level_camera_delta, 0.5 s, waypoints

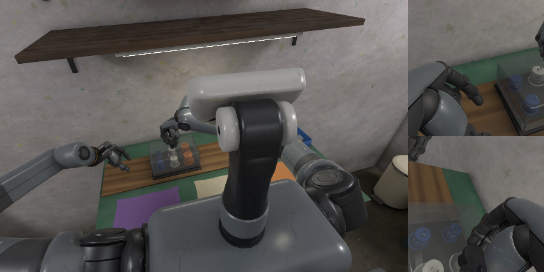R -162 577 724, -1 100 0, -85 -1 52, 23, tips 17 24 123, 25 64 125, 6 64 125, -14 59 121. L -325 579 600, 49 86 13, 32 -4 -95, 24, tips 16 -19 123, 26 -74 125, 6 -44 75, -13 -40 67. Base. Camera 715, -2 61 80, 100 4 0

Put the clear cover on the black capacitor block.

R500511500500500500486t502524493i499485494m500490496r500500500 L501500500500500500499t500500501i500501500m500500500r500500498
